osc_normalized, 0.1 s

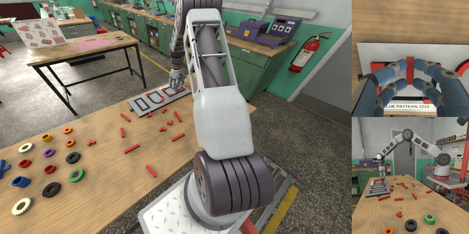R 872 -300 63, -1 1 -100, -7 100 1, 8, tips 18 -12 147, 18 12 147, -18 11 146, -18 -13 146. Base. Head -36 47. Camera 270 143 574, 55 -40 -74, -59 -81 0

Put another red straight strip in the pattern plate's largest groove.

[0.080, 0.096, -0.018, -0.002, 0.003, -0.007, 1.00, 0.000, 0.000, 0.000, 0.000, 0.000, 0.000, 0.000, 0.000, 0.000, 0.000, 0.000, 0.000, 0.000, 0.000, 0.000, 0.000, 0.000]
